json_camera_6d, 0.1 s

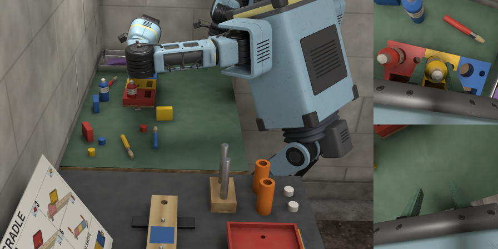R 77 -241 1917, -29 81 51, 15 -49 86, 54. L -215 -206 1938, -34 81 47, 0 -51 86, 36. Base. Camera 898, 3 -86 -50
{"right": {"position": [0.077, -0.241, 1.917], "rotation": [-0.947, -0.320, -0.023, 0.146, -0.494, 0.857], "gripper": 0.054}, "left": {"position": [-0.215, -0.206, 1.938], "rotation": [-0.940, -0.292, -0.175, -0.003, -0.506, 0.862], "gripper": 0.036}, "base": [0.000, 0.000, 0.000]}

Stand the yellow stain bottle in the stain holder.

{"right": {"position": [0.077, -0.241, 1.917], "rotation": [-0.947, -0.320, -0.023, 0.146, -0.494, 0.857], "gripper": 0.054}, "left": {"position": [-0.215, -0.201, 1.940], "rotation": [-0.940, -0.292, -0.175, -0.003, -0.506, 0.862], "gripper": 0.031}, "base": [0.000, 0.000, 0.000]}
